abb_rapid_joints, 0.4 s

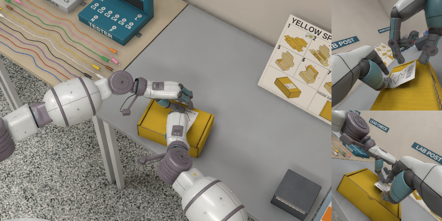R joints 85 42 -73 113 9 -55 67, 798 -29 126, 48 15 -86, 82 26 50, 17, tips 22 32 153, 23 84 154, 8 54 92. L joints 86 31 -66 73 119 -32 -59, 899 -14 102, 25 -52 -82, -37 73 -58, 1, tips 22 -43 152, 24 -75 155, 9 -55 93. Torso joints 450. Base. Camera 59 -357 1483, 48 24 -84, 45 -90 0
T_ROB_R: MoveAbsJ [84.7,41.9,-73.1,112.6,8.8,-54.5,66.9], vmax, fine, tool0;
T_ROB_R: g_MoveTo 16.9;
T_ROB_R: Set_thumb [21.6,31.9,153.3];
T_ROB_R: Set_index [22.9,84.3,154.4];
T_ROB_R: Set_middle [8.4,54.2,92.3];
T_ROB_L: MoveAbsJ [86.4,31.2,-65.6,73.2,118.7,-31.6,-58.8], vmax, fine, tool0;
T_ROB_L: g_MoveTo 1.0;
T_ROB_L: Set_thumb [22.4,-43.2,152.2];
T_ROB_L: Set_index [23.7,-74.5,155.3];
T_ROB_L: Set_middle [8.6,-54.7,93.0];
Set_torso [449.9];
Set_base [0.0,0.0,0.0];

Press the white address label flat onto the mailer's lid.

T_ROB_R: MoveAbsJ [77.8,42.8,-68.9,110.4,-12.2,-60.3,79.6], vmax, fine, tool0;
T_ROB_R: g_MoveTo 17.1;
T_ROB_R: Set_thumb [21.4,31.3,152.8];
T_ROB_R: Set_index [22.2,84.6,154.7];
T_ROB_R: Set_middle [8.0,54.6,92.3];
T_ROB_L: MoveAbsJ [85.5,30.6,-65.4,71.9,118.9,-32.2,-60.3], vmax, fine, tool0;
T_ROB_L: g_MoveTo 34.8;
T_ROB_L: Set_thumb [19.5,-9.6,155.4];
T_ROB_L: Set_middle [8.0,-54.4,92.6];
Set_base [0.1,0.1,0.0];
